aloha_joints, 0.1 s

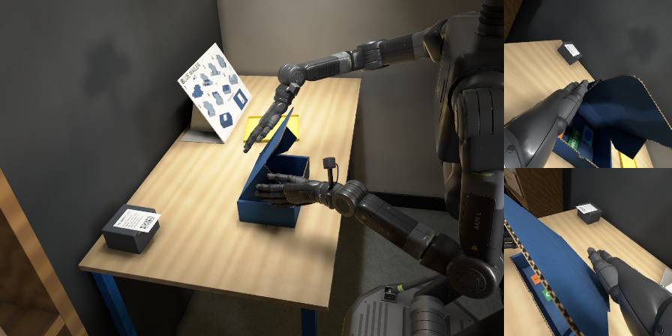R joints 60 39 -67 87 76 -60 21, 506 -112 945, -29 23 -93, 87 47 -16, 28, tips 56 103 74, 26 143 97, 4 150 106, -18 144 98, -40 123 85. L joints -10 13 -21 117 10 -27 96, 429 43 956, 46 -88 -12, -85 -47 24, 30, tips 55 -104 75, 27 -143 97, 4 -154 102, -18 -145 97, -40 -123 85. Torso joints 384. Base. Camera 186 975 1649, 29 -77 -57, -95 -30 -9
[-0.170, 0.224, -0.366, 2.034, 0.169, -0.465, 1.673, 0.31, 0.055, -0.104, 0.075, 0.027, -0.143, 0.097, 0.004, -0.154, 0.102, -0.018, -0.145, 0.097, -0.040, -0.123, 0.085, 1.047, 0.675, -1.175, 1.525, 1.322, -1.039, 0.369, 0.29, 0.056, 0.103, 0.074, 0.026, 0.143, 0.097, 0.004, 0.150, 0.106, -0.018, 0.144, 0.098, -0.040, 0.123, 0.085, 0.384, 0.000, 0.000, 0.000]

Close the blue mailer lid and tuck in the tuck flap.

[-0.170, 0.225, -0.366, 2.035, 0.170, -0.466, 1.673, 0.31, 0.055, -0.104, 0.075, 0.027, -0.143, 0.097, 0.004, -0.153, 0.103, -0.017, -0.145, 0.097, -0.040, -0.122, 0.086, 1.044, 0.550, -1.216, 1.457, 1.243, -1.003, 0.436, 0.29, 0.056, 0.103, 0.074, 0.026, 0.143, 0.098, 0.004, 0.152, 0.103, -0.018, 0.144, 0.098, -0.040, 0.122, 0.085, 0.383, 0.000, 0.000, 0.000]
